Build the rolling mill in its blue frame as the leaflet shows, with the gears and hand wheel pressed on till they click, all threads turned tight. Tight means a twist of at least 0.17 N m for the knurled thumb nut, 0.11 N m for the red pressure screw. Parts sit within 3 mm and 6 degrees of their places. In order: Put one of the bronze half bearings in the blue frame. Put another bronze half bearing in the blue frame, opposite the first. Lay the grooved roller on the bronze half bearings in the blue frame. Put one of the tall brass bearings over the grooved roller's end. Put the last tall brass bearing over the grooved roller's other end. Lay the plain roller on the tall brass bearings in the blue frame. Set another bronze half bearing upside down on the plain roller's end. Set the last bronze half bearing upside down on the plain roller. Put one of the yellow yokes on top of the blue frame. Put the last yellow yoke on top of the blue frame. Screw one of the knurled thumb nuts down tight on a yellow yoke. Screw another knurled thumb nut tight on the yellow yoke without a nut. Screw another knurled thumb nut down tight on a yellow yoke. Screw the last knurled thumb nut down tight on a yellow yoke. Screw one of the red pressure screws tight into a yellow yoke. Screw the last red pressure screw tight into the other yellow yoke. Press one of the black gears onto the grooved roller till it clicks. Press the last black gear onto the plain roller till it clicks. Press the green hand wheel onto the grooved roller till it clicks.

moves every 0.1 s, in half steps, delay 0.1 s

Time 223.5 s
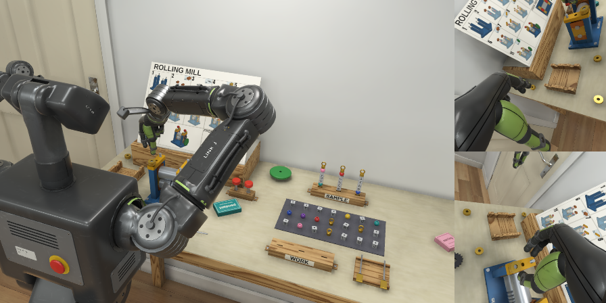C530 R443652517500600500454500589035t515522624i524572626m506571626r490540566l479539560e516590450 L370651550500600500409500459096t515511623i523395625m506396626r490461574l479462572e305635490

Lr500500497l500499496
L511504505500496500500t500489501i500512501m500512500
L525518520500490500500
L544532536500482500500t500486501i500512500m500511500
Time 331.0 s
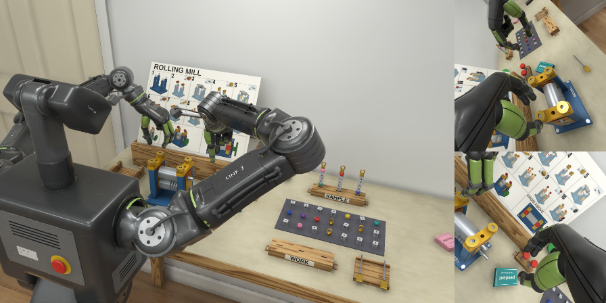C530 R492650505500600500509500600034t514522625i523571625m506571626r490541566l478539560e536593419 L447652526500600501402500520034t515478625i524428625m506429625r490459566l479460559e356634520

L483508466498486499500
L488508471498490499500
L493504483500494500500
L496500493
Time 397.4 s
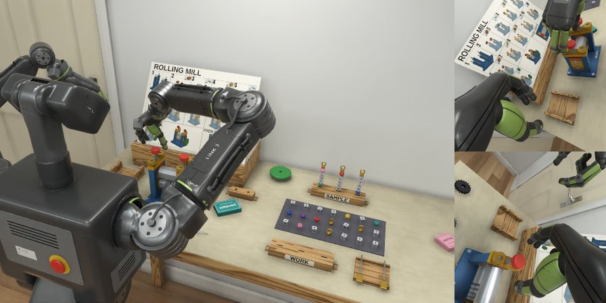C530 R446652523520596522418504557067t515508625i523590626m506590626r490540566l479539560e516594454 L394635542500600500409500458035t515478624i524429625m506428625r490460566l479461559e317628502

Rt500508500i500490500m500488500
Rt500502500i500490500m500495500
Rt500502500i500494500m500495500
Rt500501499i500498499m500498499
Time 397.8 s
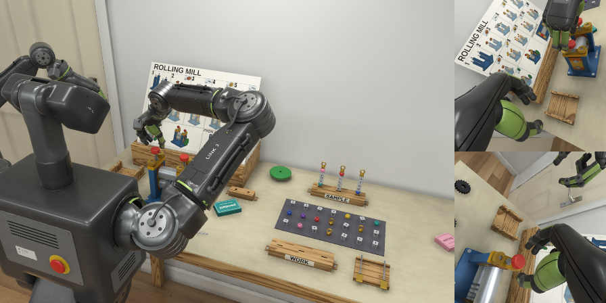C530 R446652523520596522418504557042t515520625i524577626m506576626r490540566l479539560e516594454 L394635542500600500409500458035t515478624i524429625m506428625r490460566l479461559e317628502

Rt500509498i500496499m500494499r500500499l500500499
Rt500501500i500498500m500499500r499500500l500501500
Rt500498500i500499500r499500500
Rr500500501
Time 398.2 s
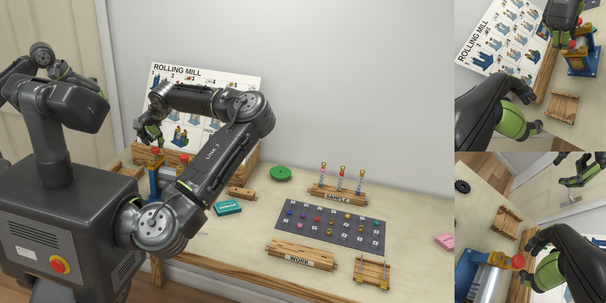C530 R446652523520596522418504557032t515525624i523572625m506572625r490540566l479539559e516594454 L394635542500600500409500458035t515478624i524429625m506428625r490460566l479461559e317628502

Rt500498500
Rl500499500
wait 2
R501502498494500507500
R502508499488500511500
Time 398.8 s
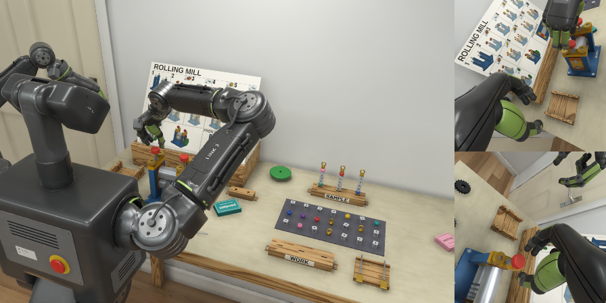C530 R446652523520596522418504557037t515521624i524573625m506573625r490540567l479539560e516594454 L394635542500600500409500458035t515478624i524429625m506428625r490460566l479461559e317628502

R504512499485502514500
R504514499482502518500
R502514499482502518500
R502512499485500514500
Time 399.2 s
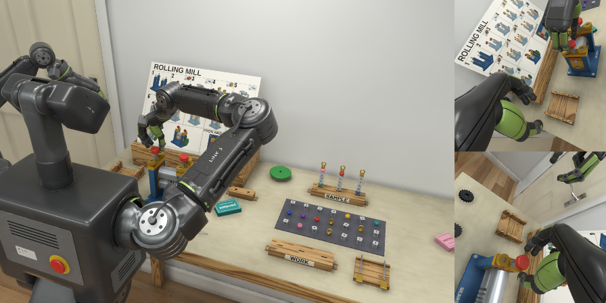C530 R446655523510599511418502557037t515521624i524573625m506573625r490540567l479539560e519600456 L394635542500600500409500458035t515478624i524429625m506428625r490460566l479461559e317628502

R502506499488500511500
R502504499491500508500
R502504499494502507500
R501504498496500505500
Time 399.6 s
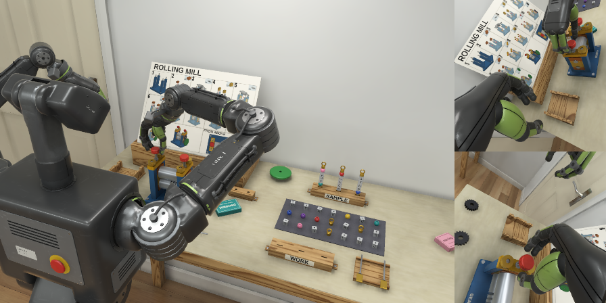C530 R446657523502600501418501557037t515521624i524573625m506573625r490540567l479539560e520606457 L394635542500600500409500458035t515478624i524429625m506428625r490460566l479461559e317628502

hold
hold
hold
R505496470500502500500t500502500m500499500r500500499e511488483
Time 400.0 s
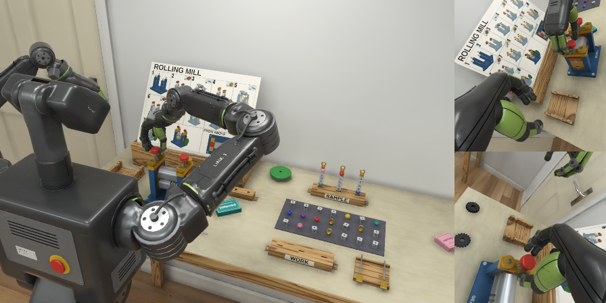C530 R445658523499600499418500557037t515521624i524573625m506573625r490540567l479539560e521607458 L394635542500600500409500458035t515478624i524429625m506428625r490460566l479461559e317628502

R514496454t501509499i500496500m500496499r500500498l500501499e521486471
R535498494t500502500i500499500m500498500r500500499l501500500e517506486
R549502544498500499500t501508498i500496499m500489497r500500498l500500498e500526515
R517504568t501514496i499493498m499482495r500500497l501500497e471522539
